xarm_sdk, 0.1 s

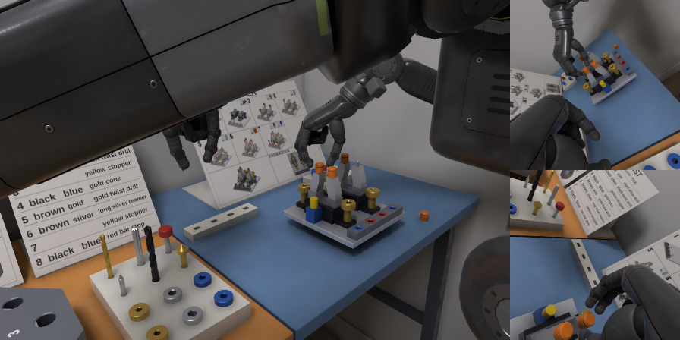R 442 -27 162, 4 1 -100, 61 79 3, 25, tips 15 26 124, 24 67 125, 6 67 125, -10 40 65, -21 39 58. L 361 264 251, 0 0 -100, -26 96 0, 14, tips 15 -26 124, 15 -67 126, 6 -43 74, -10 -40 66, -21 -39 59. Base. Camera -147 421 425, 84 -42 -36, -46 -89 -4
right.set_servo_cartesian([442.0, -26.9, 161.9, 178.0, 1.4, 142.1])
right.set_gripper_position(224)
right.move_thumb(15.1, 26.5, 124.1)
right.move_index(23.6, 66.8, 124.9)
right.move_middle(6.2, 66.8, 125.2)
right.move_ring(-9.8, 40.2, 64.8)
right.move_little(-21.2, 39.4, 57.7)
left.set_servo_cartesian([360.7, 263.8, 250.7, 179.7, 0.1, -164.7])
left.set_gripper_position(121)
left.move_thumb(14.8, -26.4, 124.3)
left.move_index(15.1, -67.2, 125.9)
left.move_middle(6.5, -43.0, 73.6)
left.move_ring(-9.9, -40.1, 66.0)
left.move_little(-21.2, -39.2, 59.2)
base.move(0.0, 0.0, 0.0)

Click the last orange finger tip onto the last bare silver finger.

right.set_servo_cartesian([438.4, -34.1, 198.8, 178.1, 1.4, 140.6])
right.set_gripper_position(229)
right.move_thumb(15.3, 25.9, 124.1)
right.move_index(23.6, 67.2, 124.9)
right.move_middle(6.2, 67.2, 125.2)
right.move_ring(-9.9, 40.3, 65.9)
right.move_little(-21.1, 39.5, 58.5)
left.set_servo_cartesian([360.8, 263.9, 250.6, 179.8, 0.1, -164.7])
left.move_thumb(14.9, -25.7, 124.3)
left.move_index(14.4, -66.2, 125.6)
left.move_middle(6.4, -43.2, 73.6)
left.move_ring(-10.0, -40.0, 66.0)
left.move_little(-20.5, -38.5, 58.5)
base.move(0.0, -0.1, 0.0)
